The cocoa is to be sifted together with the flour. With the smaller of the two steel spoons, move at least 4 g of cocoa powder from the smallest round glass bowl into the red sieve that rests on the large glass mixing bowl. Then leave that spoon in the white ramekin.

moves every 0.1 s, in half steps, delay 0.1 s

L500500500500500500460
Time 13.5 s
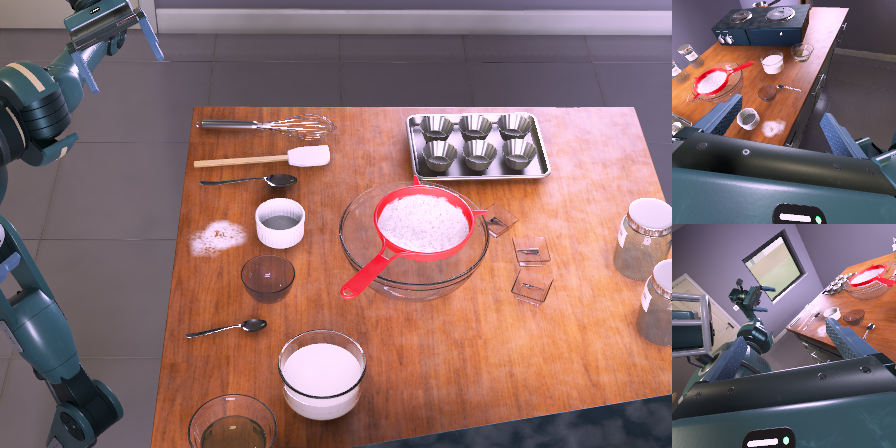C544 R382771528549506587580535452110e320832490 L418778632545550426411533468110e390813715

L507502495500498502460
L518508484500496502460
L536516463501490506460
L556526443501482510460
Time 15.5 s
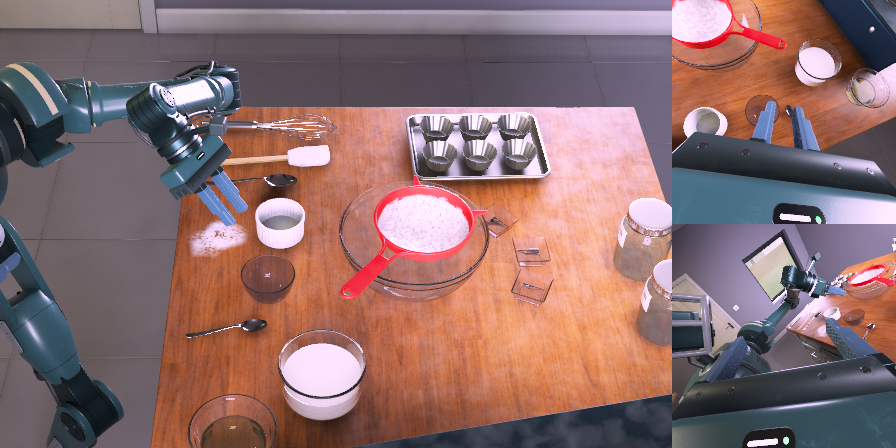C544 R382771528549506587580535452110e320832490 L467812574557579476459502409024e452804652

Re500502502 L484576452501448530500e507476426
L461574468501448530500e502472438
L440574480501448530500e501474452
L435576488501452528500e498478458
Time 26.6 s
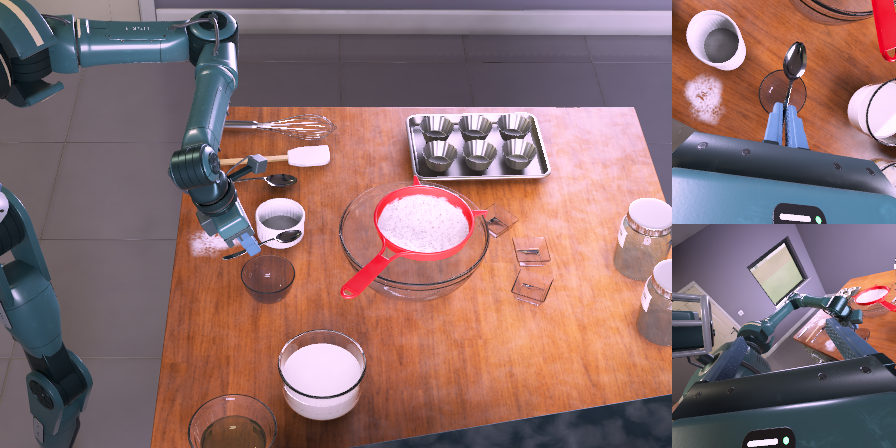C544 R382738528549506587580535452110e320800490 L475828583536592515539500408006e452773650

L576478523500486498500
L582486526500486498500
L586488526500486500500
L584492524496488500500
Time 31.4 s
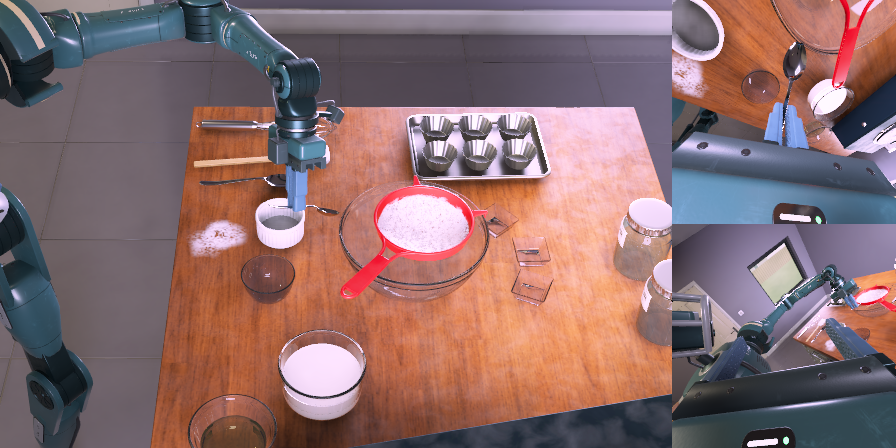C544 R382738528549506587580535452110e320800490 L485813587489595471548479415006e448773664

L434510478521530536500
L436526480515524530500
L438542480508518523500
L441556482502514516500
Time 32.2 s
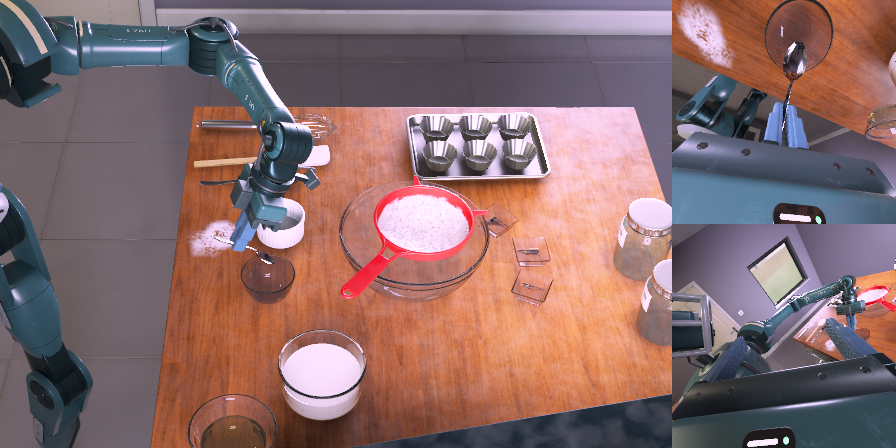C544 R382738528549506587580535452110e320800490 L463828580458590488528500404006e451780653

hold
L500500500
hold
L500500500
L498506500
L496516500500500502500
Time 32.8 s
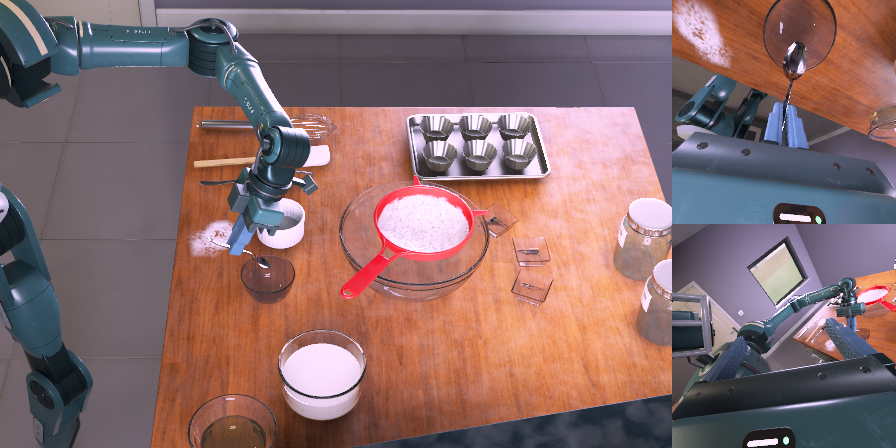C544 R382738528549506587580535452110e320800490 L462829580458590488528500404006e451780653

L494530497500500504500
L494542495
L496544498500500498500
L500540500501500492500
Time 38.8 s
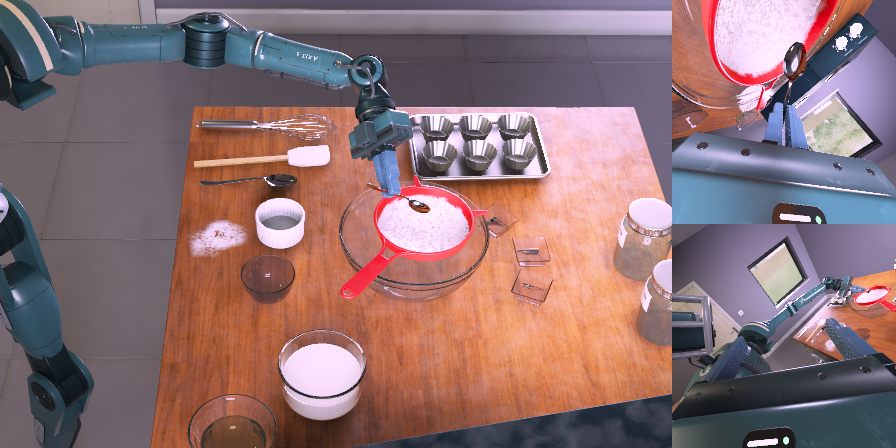C544 R383738528549506587580535452110e320800490 L526816598517555418560428465006e446783669

L450494481551500493500
L429494481545500492500
L413494482539502494500
L402494479534506501500e490478519
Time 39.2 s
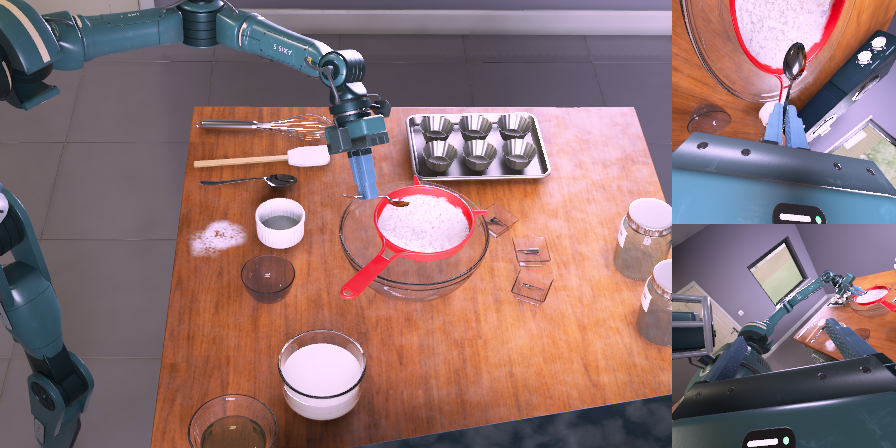C544 R383738528549506587580535452110e320800490 L514814595522579443556442441006e444777675

L400496476529510509500
L408498475528518519500
L418502476527524529500
L426500473527528537500
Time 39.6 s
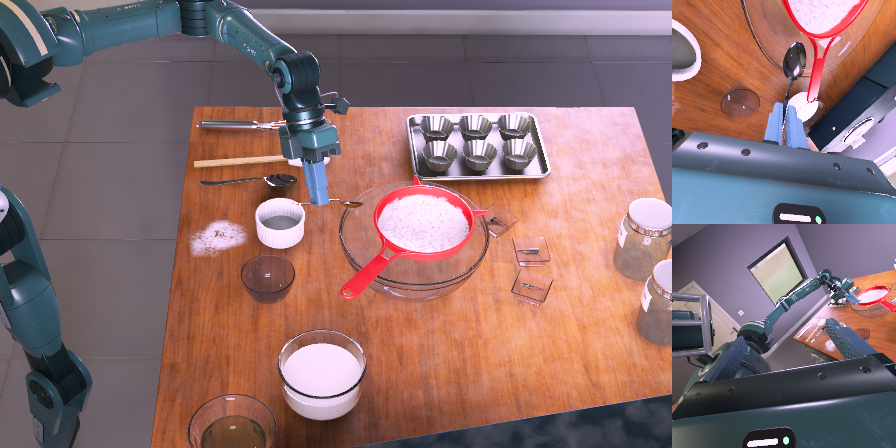C544 R382738528549506587580535452110e320800490 L494813590511591460553461425006e446775671

L430500475526530541500
L432502475524530540500
L434508478521528538500
L434526480515524532500
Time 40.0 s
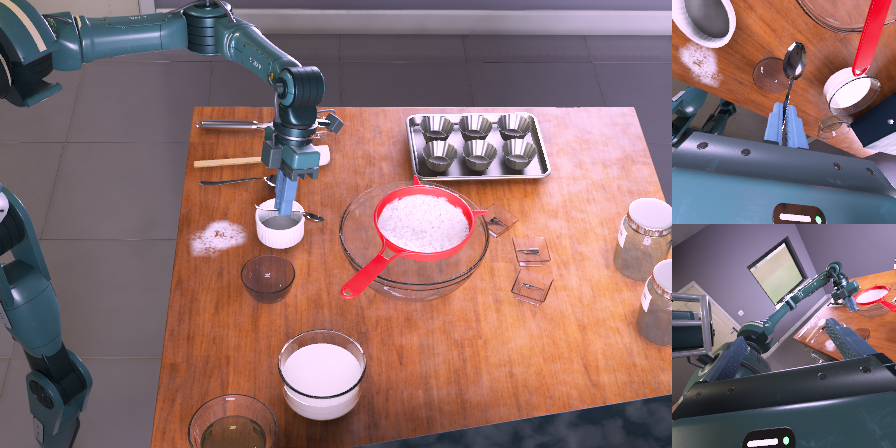C544 R382738528549506587580535452110e320800490 L479814585477595478542490410006e450776657

L438542480508520523500
L440556480502516516500
L447560483499512510500
L461548488497506506500
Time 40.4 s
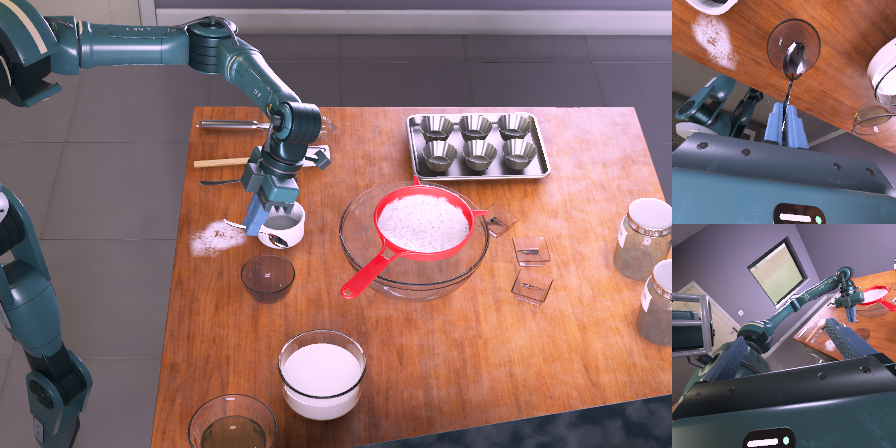C544 R382738528549506587580535452110e320799490 L466823581460591488530501405006e451781653

L475530492498504504500
L488514497
hold
hold
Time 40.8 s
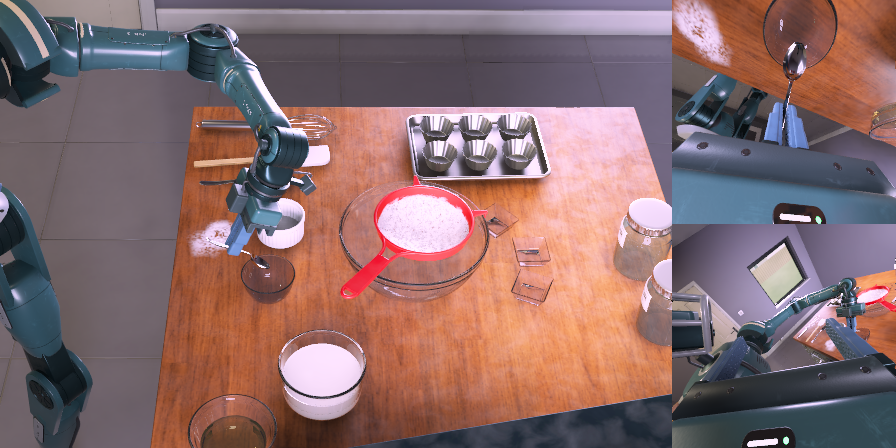C544 R382738528549506587580535452110e320799490 L462829579458590488527500404006e450783653

hold
L500506500
L500516500500500502500
L498530500500500504500
L498542498
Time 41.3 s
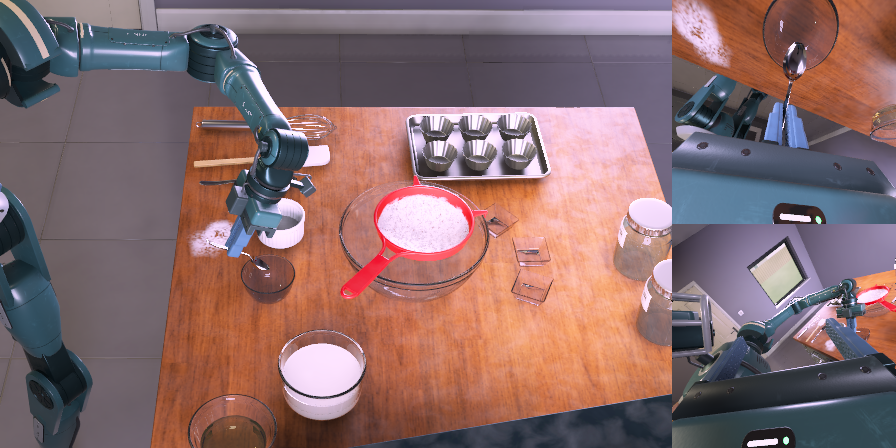C544 R382738528549506587580535452110e320800490 L462831579457589488527500404006e450784653

L498544498500500498500
L502540500501500492500
L504536502504500480500
L508532503507500473500
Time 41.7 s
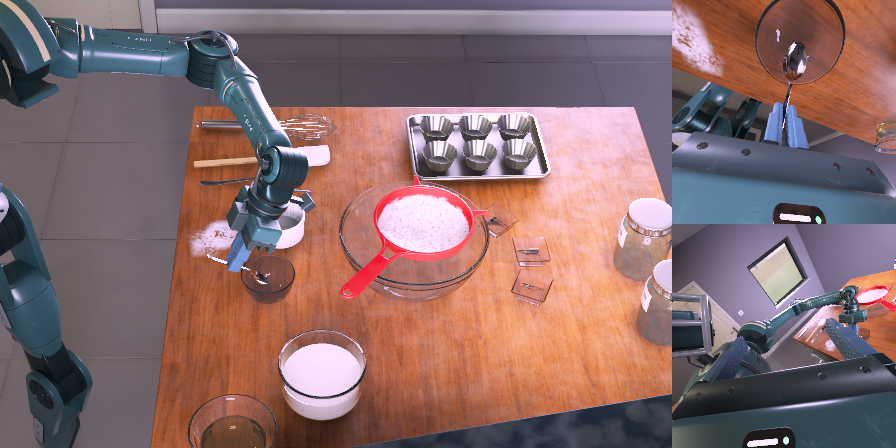C544 R382738528549506587580535452110e320799490 L462840579460591489528500404006e450786653

L512522503507500471500
L514512503509500471500
L506506503509500467500e502488504
L496502498509500465500
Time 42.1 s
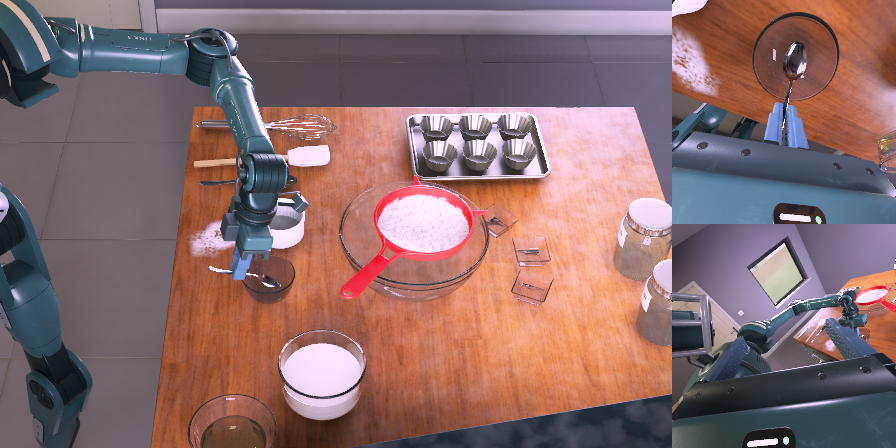C544 R382738528549506587580535452110e320800490 L464845580481598495527500404006e450785654

L492502497509500465500
L490504497511500465500
L490502497510500463500
L490500497510500463500
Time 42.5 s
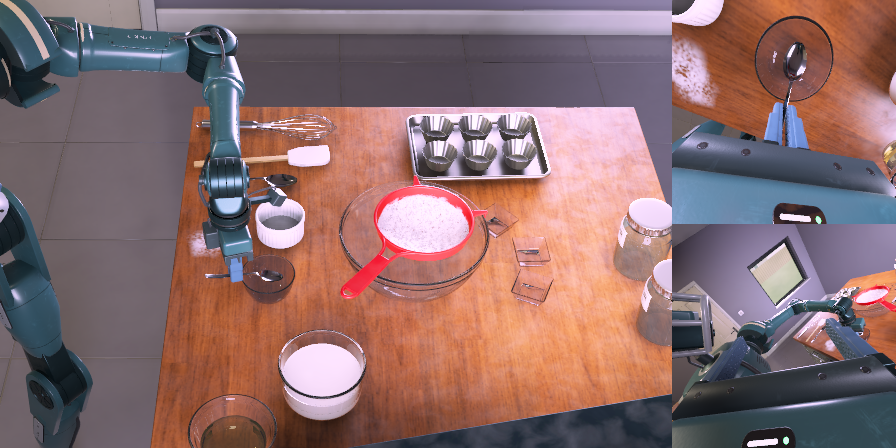C544 R382738528549506587580535452110e320800490 L463845580508600503527500404006e450784653

L490496497509500467500
L492490497509498469500
L502476500508496475500
L516460505506494482500e505480490
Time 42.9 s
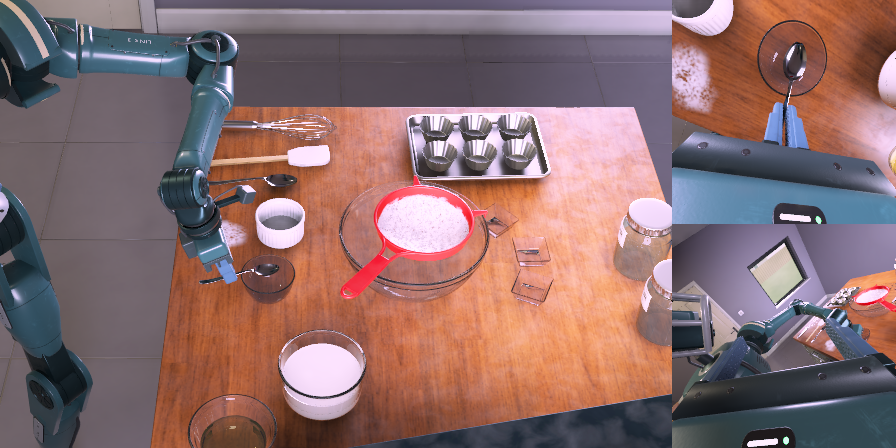C544 R382738528549506587580535452110e320800490 L461844579532594509528500404006e451784648

L531448509503492492500
L543442512502490498500
L553446515502488500500
L559454518500488500500
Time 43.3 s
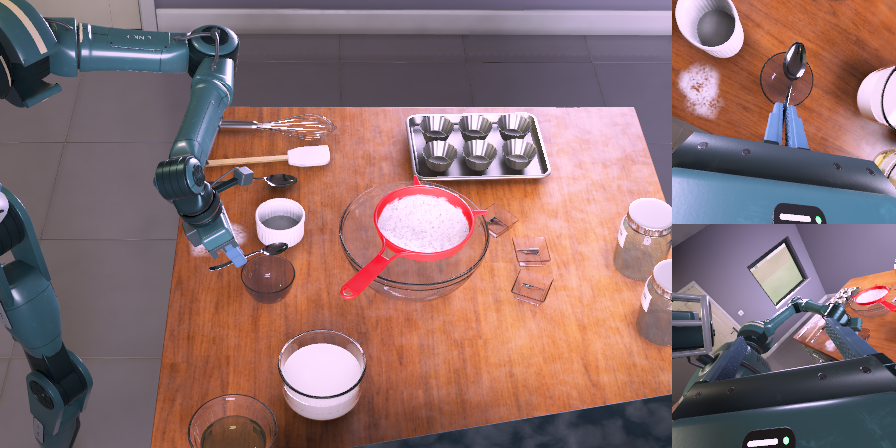C544 R382738528549506587580535452110e320800490 L468832581537592514534500406006e452779649

L568464521500486500500
L576474523500486498500
L582482526500486498500
L586488526500486498500
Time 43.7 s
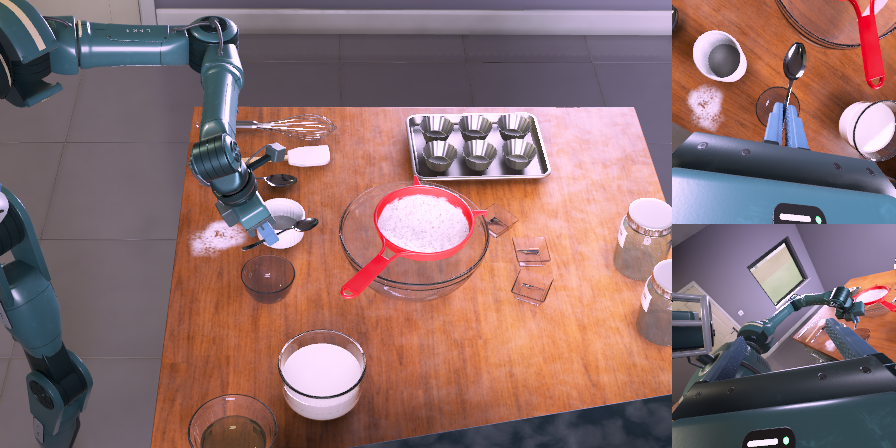C544 R382738528549506587580535452110e320800490 L483825586535592517544500410006e452777651

L586492526496488500500
L584492522492490501500
L581494520486494501500
L577496515480498502500
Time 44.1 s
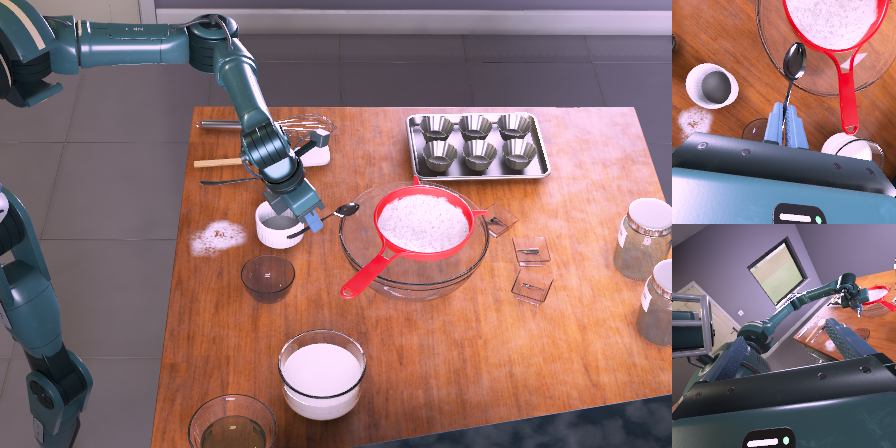C544 R382738528549506587580535452110e320800490 L501824591532593516551498414006e452776651

L571498513474500502500
L564496508470500503500
L554496505467500505500
L546494504463500505500
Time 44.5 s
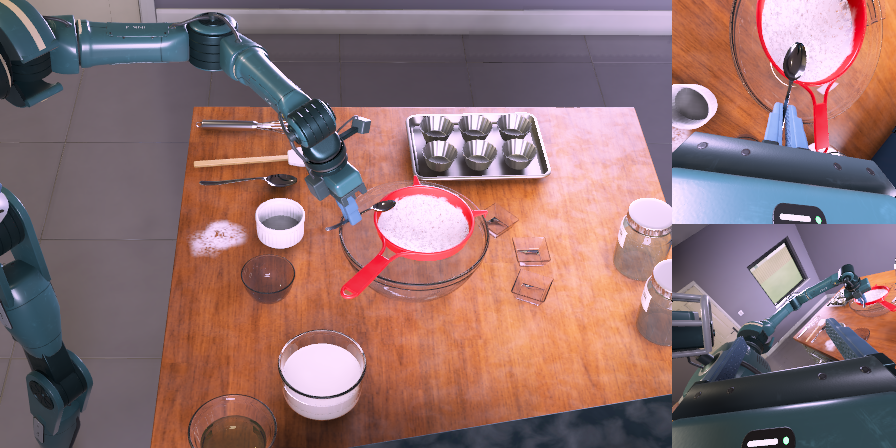C544 R382738528549506587580535452110e320800490 L515823593529596498552482417006e451777653

L538492504461500504500
L530490505463500505500
L524490504463500505500
L520490506463500505500
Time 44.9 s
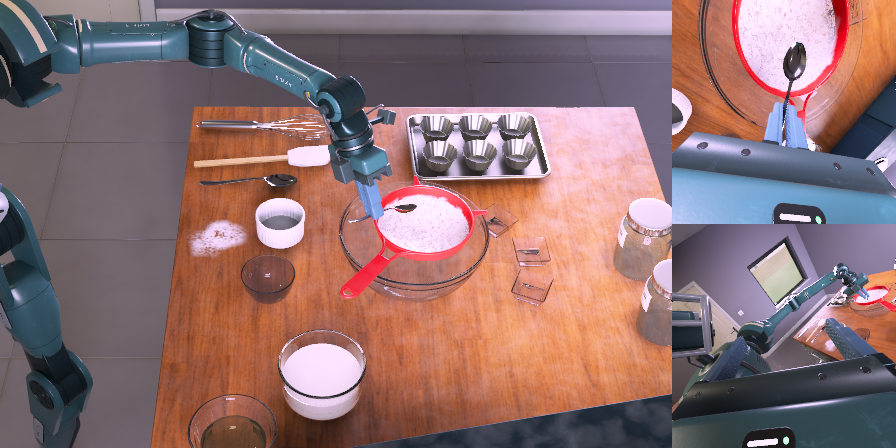C544 R382738528549506587580535452110e320800490 L523822594526592472553462424006e450778658

L517490508463500507500
L517490510463500507500
L515490507463500507500
L513490507463498507500
